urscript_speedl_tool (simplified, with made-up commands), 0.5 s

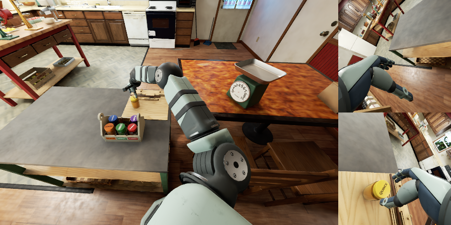R -236 513 628, 1 100 0, -61 1 79, 59, tips 13 4 105, 20 76 105, 5 75 105, -8 34 55. L -544 358 -79, 0 100 0, 77 0 -64, 81, tips 13 10 103, 18 -89 104, 3 -89 105, -11 -90 102. Base. Head -50 48. Camera 640, 0 74 67, 100 0 0

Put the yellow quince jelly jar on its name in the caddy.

right: speedl(in_tool([0.014, -0.001, 0.031, 0.00, 0.00, 0.00]), a=5)
right: rq_move(66)
right: set_thumb([0.000, 0.000, 0.000])
right: set_index([0.000, 0.000, 0.000])
right: set_middle([0.000, 0.000, 0.000])
right: set_ring([0.000, 0.000, 0.000])
left: speedl(in_tool([0.000, 0.000, 0.000, 0.00, 0.00, 0.00]), a=5)
left: rq_move(0)
left: set_thumb([0.000, 0.000, 0.000])
left: set_index([0.000, 0.000, 0.000])
left: set_middle([0.000, 0.000, 0.000])
left: set_ring([0.000, 0.000, 0.000])
set_base([0.000, 0.000, 0.000])
set_head([0.00, 0.00])
